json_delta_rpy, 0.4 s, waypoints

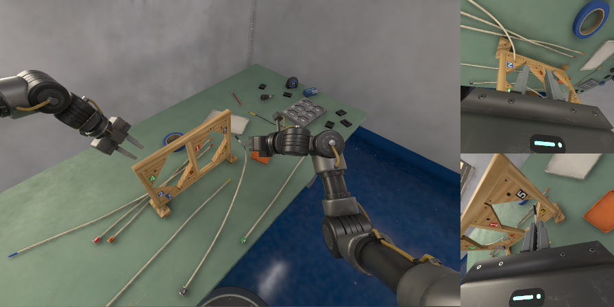R 622 -55 193, 51 63 -58, 46 -77 -43, 4. L 572 321 209, 10 -43 -90, 87 -40 29, 32. Base. Head 0 50. Camera 128 1 725, 64 0 -77, 0 -100 0

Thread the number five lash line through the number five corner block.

{"right": {"position": {"x": 4.5, "y": 19.8, "z": 31.1}, "rotation": {"roll": 4.2, "pitch": 1.0, "yaw": 12.0}, "grip": 0.00}, "left": {"position": {"x": 59.9, "y": -86.6, "z": 11.1}, "rotation": {"roll": -2.6, "pitch": -3.6, "yaw": -8.0}}, "head": {"pan": -0.1, "tilt": 0.0}}
